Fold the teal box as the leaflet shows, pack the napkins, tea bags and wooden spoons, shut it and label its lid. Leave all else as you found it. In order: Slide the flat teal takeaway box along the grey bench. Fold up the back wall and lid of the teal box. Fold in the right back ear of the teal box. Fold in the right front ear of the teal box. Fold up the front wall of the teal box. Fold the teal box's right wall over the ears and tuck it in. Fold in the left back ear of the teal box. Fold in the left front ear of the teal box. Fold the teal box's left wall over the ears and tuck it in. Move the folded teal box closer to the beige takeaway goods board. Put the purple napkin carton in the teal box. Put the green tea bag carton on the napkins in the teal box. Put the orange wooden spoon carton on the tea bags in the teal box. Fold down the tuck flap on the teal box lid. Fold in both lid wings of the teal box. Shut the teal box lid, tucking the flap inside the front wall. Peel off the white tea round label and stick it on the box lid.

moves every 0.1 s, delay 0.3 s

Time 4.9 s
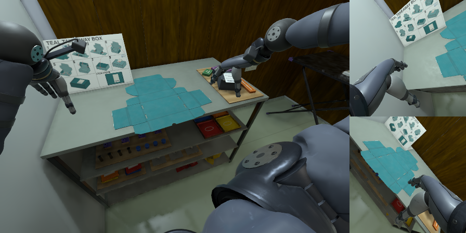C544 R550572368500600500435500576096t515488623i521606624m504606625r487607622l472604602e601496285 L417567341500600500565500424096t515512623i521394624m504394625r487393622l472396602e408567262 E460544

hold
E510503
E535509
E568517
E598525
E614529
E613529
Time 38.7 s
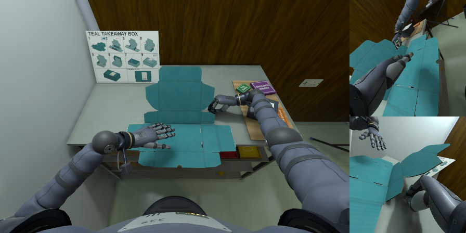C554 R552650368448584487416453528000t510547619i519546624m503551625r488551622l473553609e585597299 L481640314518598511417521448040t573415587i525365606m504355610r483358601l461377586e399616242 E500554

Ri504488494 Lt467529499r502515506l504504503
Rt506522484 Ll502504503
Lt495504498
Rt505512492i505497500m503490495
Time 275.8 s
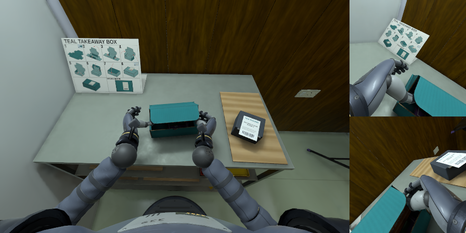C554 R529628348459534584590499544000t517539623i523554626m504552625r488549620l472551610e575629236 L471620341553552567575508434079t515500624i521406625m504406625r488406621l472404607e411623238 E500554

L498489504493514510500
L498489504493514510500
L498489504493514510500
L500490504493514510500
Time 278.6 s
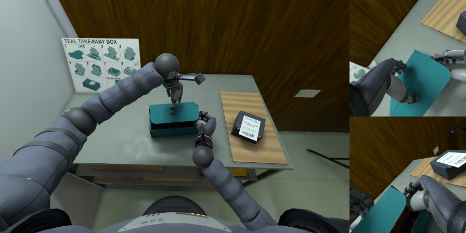C554 R529628347459534584590500544002t517538624i523555626m503553625r488550620l472551610e575629236 L503616351492596471474470408080t515502624i521406625m504406625r488406621l472404607e431586309 E500554

Rt498487500i499514500m500515500r500514501l500518500 Lt500497500
Ri498510500r500511501l500511500 L500500500
Rr500507501l501507499 Lt500497501
Rt500498501 Lt500497501
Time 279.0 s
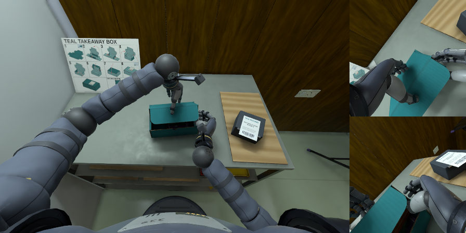C554 R529628347459534584590500544020t516529624i523565626m503564625r488562621l472564610e575629235 L503616351492596472474470408081t515502624i521406625m504406625r488406621l472404607e431587309 E500554

hold
Lt500496500
R503498495500501500500 Lt500496500
R506495488t500504500i500498500m501499501r500498500l500498500
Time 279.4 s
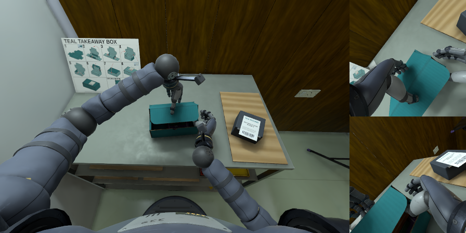C554 R529628347458534584590500544035t515522624i521571625m503572625r488572622l473574609e575629235 L503616351492596472474470408080t515501624i521406625m504406625r488406621l472404607e431587309 E500554

R510493483t500507500i500495500m501496501r500494500l500495500 Lt500497501
R512492481499499499500i500495500m500495500l500495500
R513492487498496495500t500506500i500494500m500494500r500494500l500495500
R513493497497491491500t500505500i500494500m500494500r500494500l500495500e533490505
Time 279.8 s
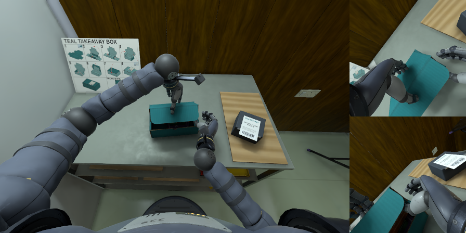C554 R531627344459534585590500543032t515523625i521570626m504571625r488571622l473574609e576629233 L503616351492596472474470408079t515501624i521406625m504406625r488406621l472404607e431587309 E500554

R514495504496488489500t500505500i500494500m500495500r500494500l500495500e540487513
R515495506496488488500t500505500i500494500m500494500r500494500l500495500e541484515
R514495506496487488500t499505500i500494500m500494500r500494500l500495500
R514495505495487488500t499505500i500494500m500494500r500494500l500495500
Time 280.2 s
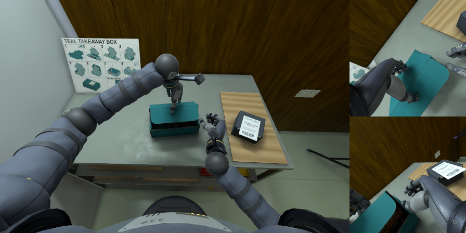C554 R536624340455541579585493552017t515531625i521563626m504564626r488563622l473567609e586626230 L503616351492596472474471408079t515500625i521406625m504406625r488406621l472404607e431587309 E500554

R514495505495487488500t500506500i500494500m500494500r500494499l500495500
R513494505496487488500t500506500i500494500m500494500r500495499l500495500
R514495505496487488500t500503499i500498499m500499499l500493500 Lt500498500
R514495505495487487500t501511496i499493497m500496498
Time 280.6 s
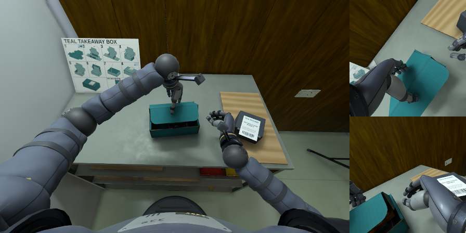C554 R542622342450555567571483568004t515537625i521556626m504557626r488555622l473561609e604618237 L503616351492596472474471408079t515500625i521406625m504406625r488406621l472404607e431587309 E500554

R513494506495487487500t502520492i499488495m500494497
R512494506495487488500t502519493
R511496507496487488500t502509497i500496498m500499500
R510497508498486488500t502502500i500501500m500500501
